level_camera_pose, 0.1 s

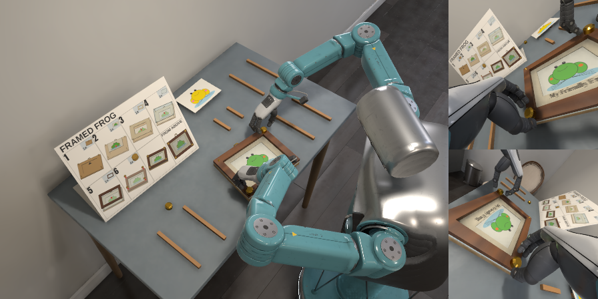R 135 1177 981, 0 100 0, -86 0 -51, 33, tips 15 23 124, 24 71 125, 7 71 126. L 74 1177 723, 1 100 0, 88 -1 -48, 34, tips 15 -22 125, 24 -71 126, 6 -71 125. Base. Camera 1234, -1 80 60, 100 1 0
R534794495500600500414500449033t500500500i500500500m500500500 L518794431501600500588499452034t500500500i500500500m500500500 B500500500

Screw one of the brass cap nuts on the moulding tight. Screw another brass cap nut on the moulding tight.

R534794495501600500431500428033 L518794431501600500597499476034
